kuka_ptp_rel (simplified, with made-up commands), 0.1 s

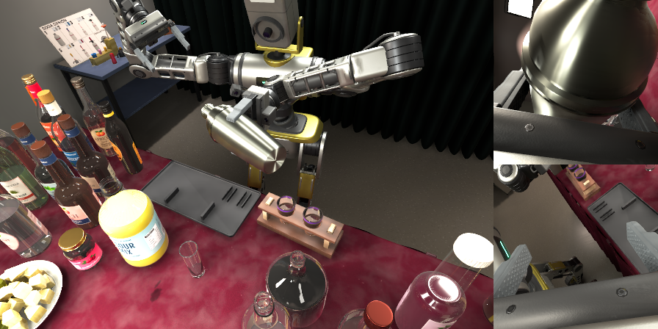R joints 98 80 -34 111 -40 92 6, 282 -251 364, 32 75 -58, 83 -52 -21, 110. L joints 131 26 -111 128 -154 79 24, 490 27 293, 98 -18 -1, -2 -3 -100, 85. Torso joints 407. Base. Camera 965 271 694, -66 -31 -68, -35 93 -9

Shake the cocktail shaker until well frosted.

R: PTP_REL {A1 -0.47, A2 0.89, A3 0.06, A4 -0.08, A5 0.51, A6 -0.08, A7 -0.86}
L: PTP_REL {A1 0.48, A2 3.14, A3 -3.07, A4 -1.69, A5 -0.03, A6 1.84, A7 -0.65}
L: GRIP(74.9)
